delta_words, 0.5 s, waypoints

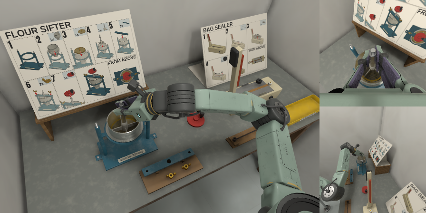R -103 532 438, -70 62 35, 45 0 89, 13. Base. Camera 756, 3 76 65, 100 -4 0

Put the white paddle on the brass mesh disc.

R down 5 near 1 close 12 B500500500
